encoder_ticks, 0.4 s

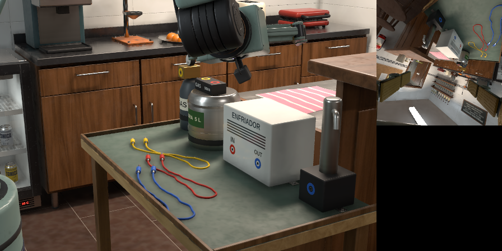R joints 34 24 141 97 73 3, 655 -36 457, 69 68 -24, -72 66 -21, 176. Torso joints 160. Camera -10 -1033 651, 43 85 -30, 89 -46 -1
2437,2323,3649,3152,2884,2080,176,160

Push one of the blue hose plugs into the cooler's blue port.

2423,2327,3655,3155,2876,2071,161,160
